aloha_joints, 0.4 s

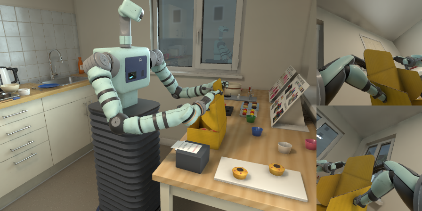R joints 36 20 -21 82 133 -50 -47, 523 9 233, 8 90 -42, 39 36 85, 78, tips 14 -4 103, 17 87 105, 4 87 106. L joints 16 31 2 97 134 -58 -39, 498 194 233, 32 -85 -42, -47 24 -85, 81, tips 14 8 104, 18 -86 105, 3 -87 105. Torso joints 319. Base. Camera 844 -944 515, -53 80 -29, 84 55 -2
[0.276, 0.534, 0.036, 1.693, 2.334, -1.006, -0.676, 1.00, 0.014, 0.008, 0.104, 0.018, -0.086, 0.105, 0.003, -0.087, 0.105, 0.632, 0.350, -0.375, 1.437, 2.325, -0.873, -0.820, 0.97, 0.014, -0.004, 0.103, 0.017, 0.087, 0.105, 0.004, 0.087, 0.106, 0.319, 0.000, 0.000, 0.000]

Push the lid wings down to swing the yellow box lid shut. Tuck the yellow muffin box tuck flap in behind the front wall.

[0.211, 0.492, 0.052, 1.727, 2.414, -1.222, -0.894, 1.00, 0.013, 0.007, 0.104, 0.019, -0.087, 0.104, 0.003, -0.087, 0.105, 0.547, 0.328, -0.355, 1.493, 2.365, -1.074, -1.021, 0.96, 0.013, -0.003, 0.103, 0.017, 0.087, 0.105, 0.004, 0.087, 0.106, 0.319, 0.000, 0.000, 0.000]
